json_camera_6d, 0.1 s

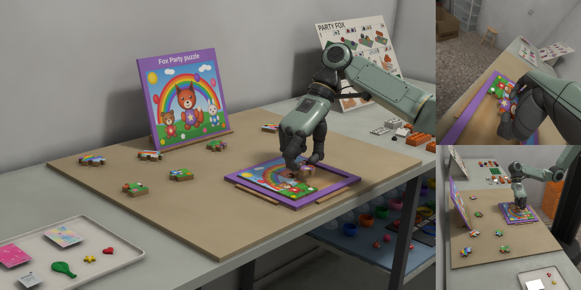R 193 53 1433, -3 95 32, -73 19 -65, 20, tips 23 29 129, 23 82 131, 8 54 76, -13 52 67. Base. Camera 585, 6 -94 -35
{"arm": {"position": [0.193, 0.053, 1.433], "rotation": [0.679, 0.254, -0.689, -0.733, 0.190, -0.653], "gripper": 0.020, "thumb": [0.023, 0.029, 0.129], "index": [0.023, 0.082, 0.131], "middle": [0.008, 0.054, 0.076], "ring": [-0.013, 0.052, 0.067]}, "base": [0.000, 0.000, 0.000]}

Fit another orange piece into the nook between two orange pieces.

{"arm": {"position": [0.192, 0.061, 1.431], "rotation": [0.708, 0.241, -0.664, -0.705, 0.197, -0.681], "gripper": 0.005, "thumb": [0.023, 0.039, 0.125], "index": [0.025, 0.071, 0.126], "middle": [0.008, 0.054, 0.076], "ring": [-0.013, 0.052, 0.067]}, "base": [0.000, 0.000, 0.000]}
